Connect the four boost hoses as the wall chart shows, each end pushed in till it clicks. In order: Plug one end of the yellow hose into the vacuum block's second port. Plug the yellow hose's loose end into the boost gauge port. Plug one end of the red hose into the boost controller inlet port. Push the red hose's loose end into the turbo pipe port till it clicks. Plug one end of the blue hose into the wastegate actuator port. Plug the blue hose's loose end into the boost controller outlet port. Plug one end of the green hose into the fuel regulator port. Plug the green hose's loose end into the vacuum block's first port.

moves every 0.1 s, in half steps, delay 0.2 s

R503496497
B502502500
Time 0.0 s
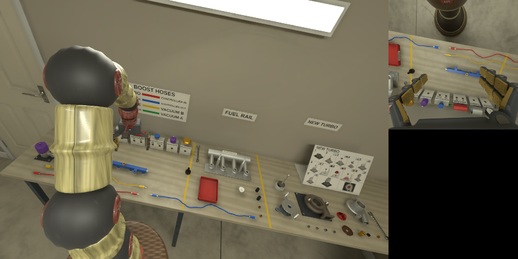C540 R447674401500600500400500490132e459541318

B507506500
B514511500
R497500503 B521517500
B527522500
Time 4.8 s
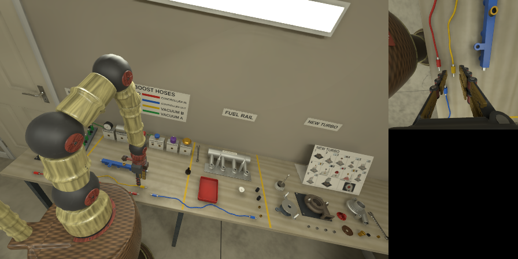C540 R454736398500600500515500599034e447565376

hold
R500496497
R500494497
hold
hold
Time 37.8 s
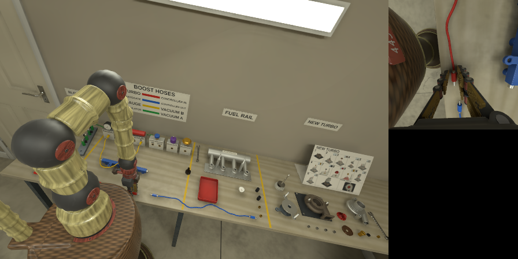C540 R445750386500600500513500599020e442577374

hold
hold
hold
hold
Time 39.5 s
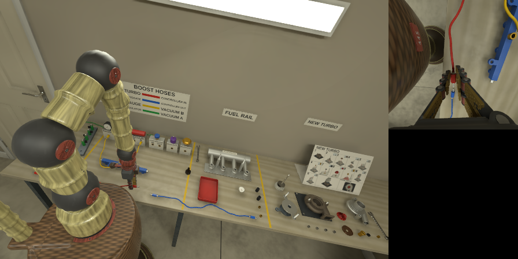C540 R445731387500600501495499600013e440559367

R506462544500472500500
R510470569500460500500
R515482604500448500500
R517492625500442500500
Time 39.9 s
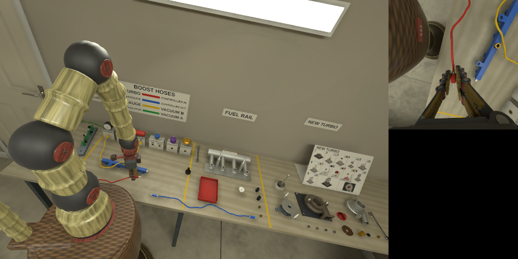C540 R446722396501600500475500597013e437553364

R518496628501440501500
R517496625503440500500
R519496624503442500500
R517496622503442500500
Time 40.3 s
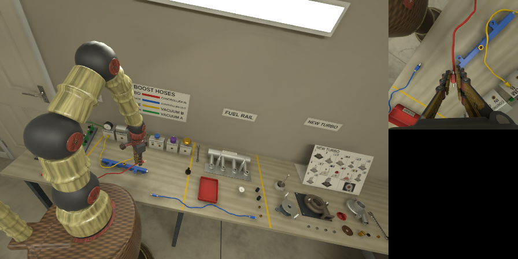C540 R449720421500600499437501578013e439557375

R516498624503440500500
R514526611503442500500
R513562591503446500500
R509584561503460500500
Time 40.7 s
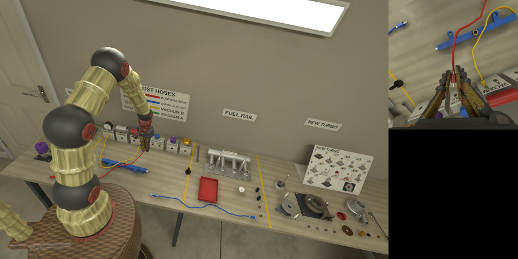C540 R453720449500600500410500543013e441565389

R506584535504474498500
R502566518504486498500
R500542511
R500520506
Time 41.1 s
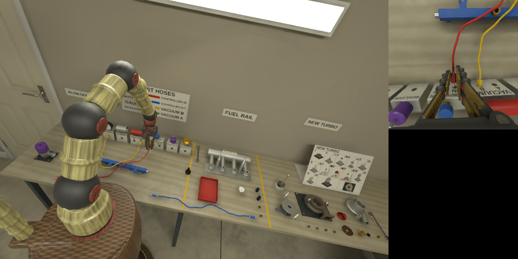C540 R455736465500600500401500513013e444581404

hold
hold
hold
hold
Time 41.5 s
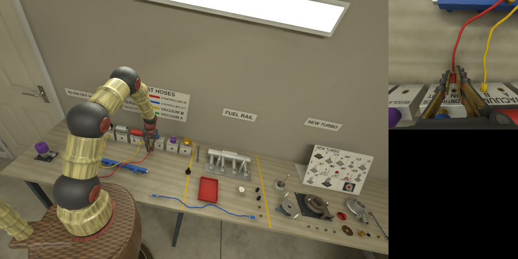C540 R456743467500600501401500511013e444586408

hold
hold
hold
hold
hold
R499496499
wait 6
R500496506500496500500
R501494514500494500500
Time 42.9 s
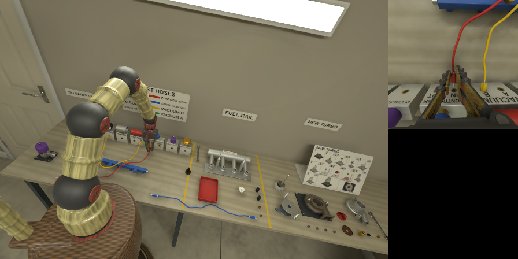C540 R456743467500600501401500511013e444586408

R499496516
R499498510
R500496508
R502494510
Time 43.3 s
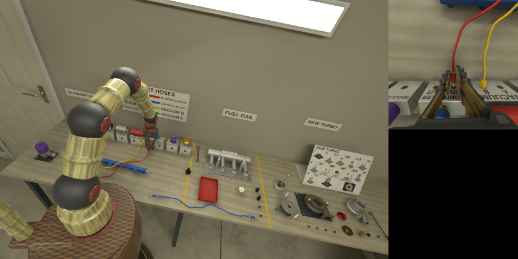C540 R456743470500600501400500508013e444587409

hold
hold
hold
R499496507
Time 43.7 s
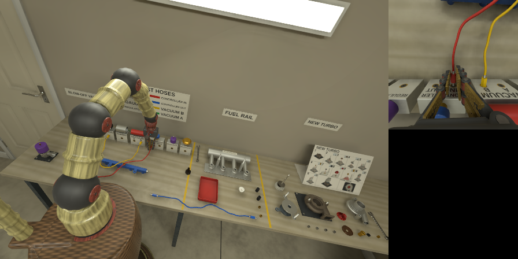C540 R456743471500600500400500508013e444588410

R499494513
R502490524503498500500
R504488534507496498500
R506484541510496498500
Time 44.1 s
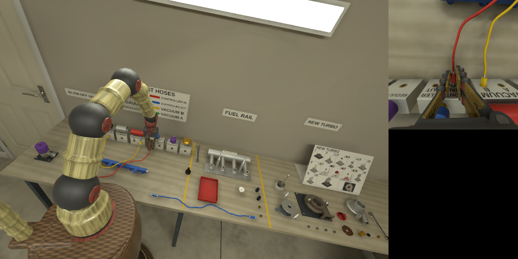C540 R456743472500600500400500509013e444589410

R506482546513496498500
R506480555515496498500
R508478556
R508476556515498498500
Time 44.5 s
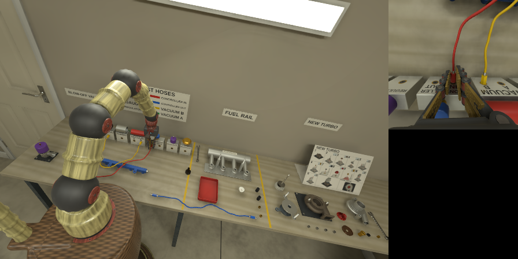C540 R456742474500600500400500506014e444591412

R508476553
hold
hold
R506478544
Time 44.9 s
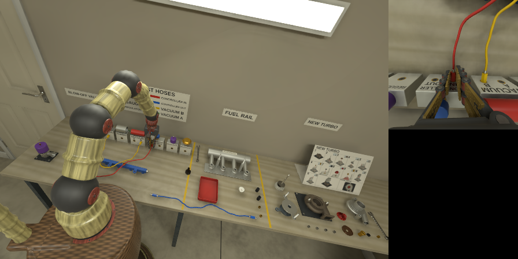C540 R457743475500600500400500505014e444592412

R504482534511500500500
R502484524508500500500
R501488514506500500500
R499492504503500500500
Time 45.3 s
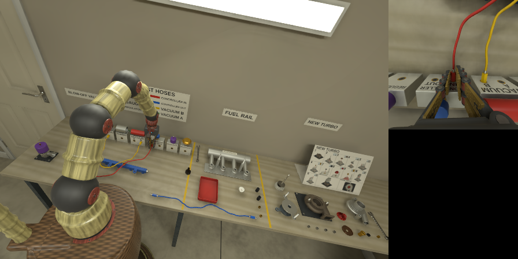C540 R457743475500600500400500504014e445591412

R498494496501500499500
R497494494
R497494494500500500500
hold
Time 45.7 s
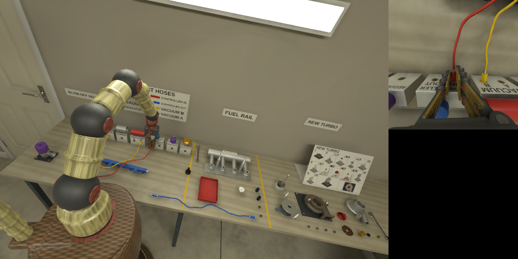C540 R457743475500600500400500504014e444590412

hold
R497494494500500500516
hold
hold
hold
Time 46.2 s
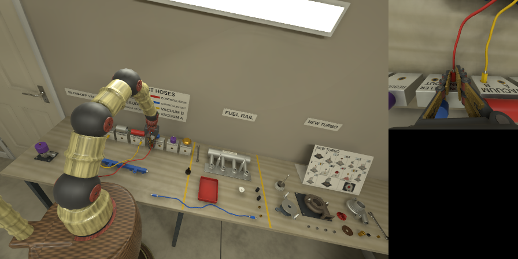C540 R457743475500600500400500504014e444590411

hold
hold
hold
hold
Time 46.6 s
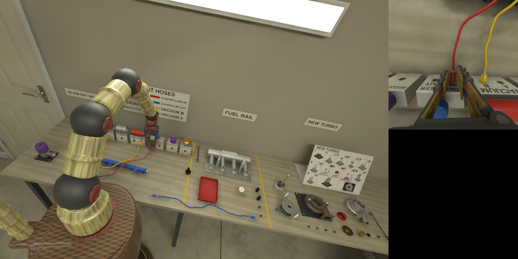C540 R456742475500600500400500504026e444589411

R498494496500500500504
R498476485
R496450472500496500500
R494420462500480500500
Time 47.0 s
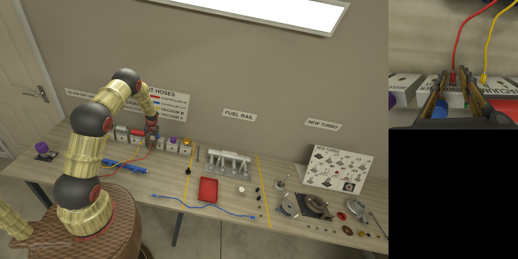C540 R456742474500600500400500504034e444589411

R487404452500464500500
R458416442500452500500
R427440435499448499500
R403470434497452500500
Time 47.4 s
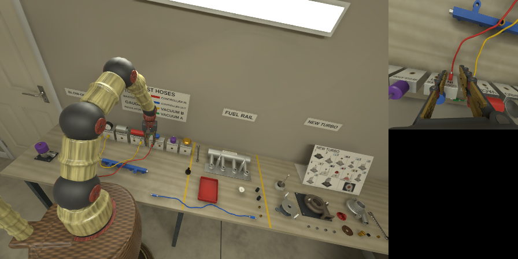C540 R454725466500600501401500486034e442576401

R390490436497458500500
R386500435497460500500
R387498434499460501500
R388498432499460501500
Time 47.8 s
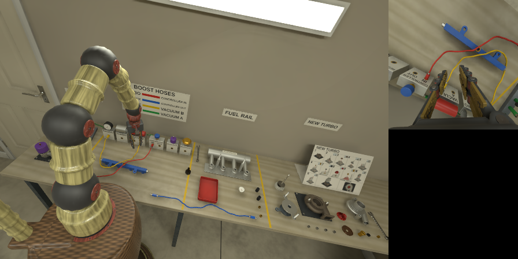C540 R436719454500600500410501456034e432565391

R388498432499462501500
R388498432499462501500
R389500435499460501500
R389500435497460503500
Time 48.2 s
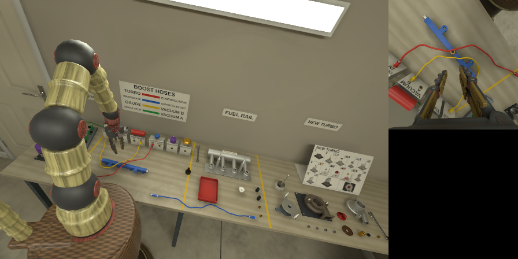C540 R409719438501600500429501429034e419561384

R389498435497460503500
R390498433500460503500
R390498433500460503500
R391498432497460503500
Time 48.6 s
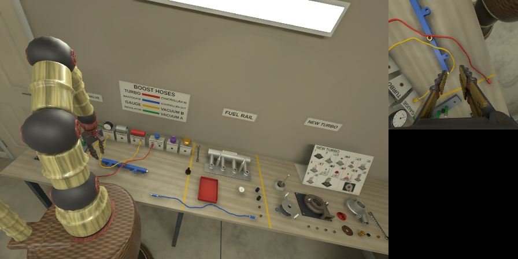C540 R387720426501600500450501413034e406559377

R391500432497460503500
R391504435497460503500
R397514437497458503500
R425544455499458501500
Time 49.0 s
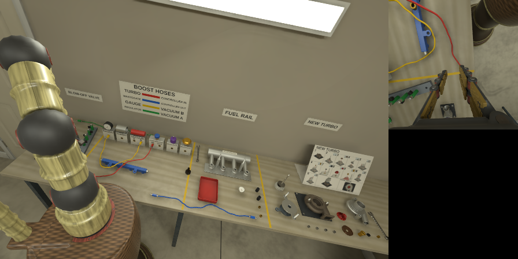C540 R360720410501600501481501402034e393559370

R459572473499462501500
R484570488499472504500
R497548497499482504500
R503522497
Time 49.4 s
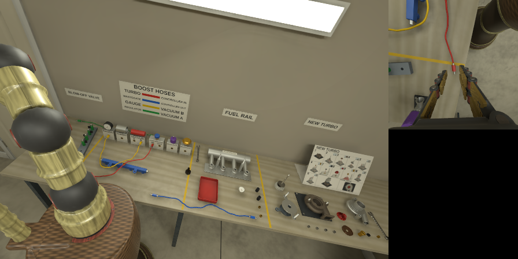C540 R346731402502600500510500401034e380566369

hold
hold
hold
hold
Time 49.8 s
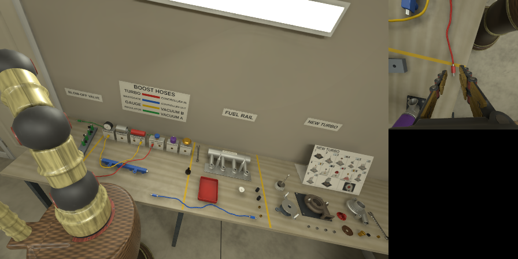C540 R346736402500600500515500401034e377570372

hold
R504498501
R506498500
hold
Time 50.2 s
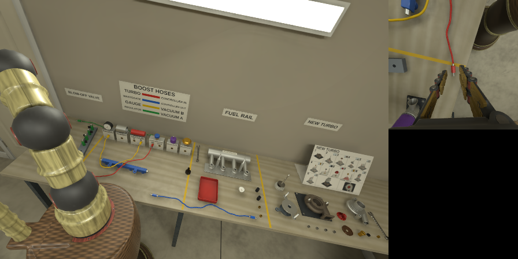C540 R346736402500600500515500401034e377571372

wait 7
R503496497
hold
hold
hold
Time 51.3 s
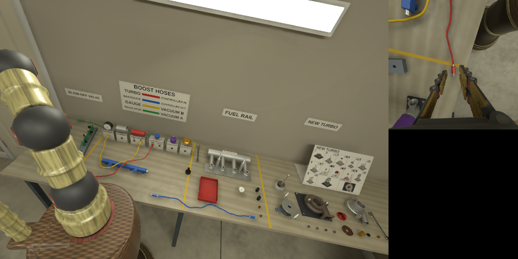C540 R347736402500600500515500401034e377571372

R503518497500500500489
R504538496
R506550497
R504550498501498501500
R503542497
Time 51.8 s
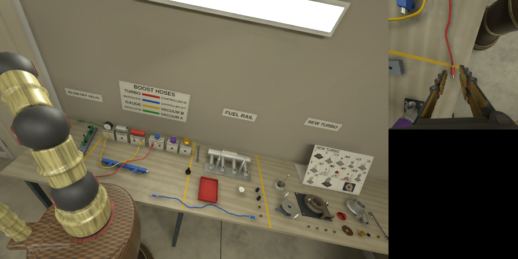C540 R347740401500600499515499401034e375574374

R503528497501500501475
R503512497
hold
hold
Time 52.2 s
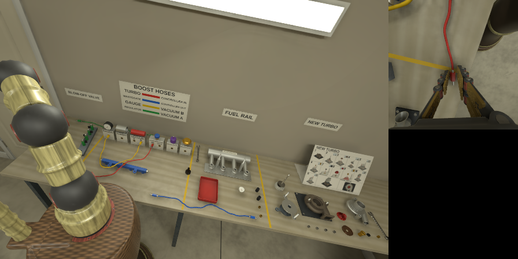C540 R347750402500600500516500401019e372581378

hold
hold
hold
hold
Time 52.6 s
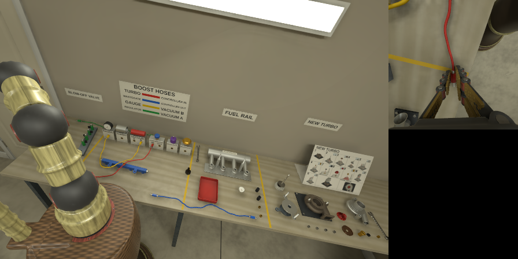C540 R347751401500600500516500401012e372582378

hold
hold
hold
hold
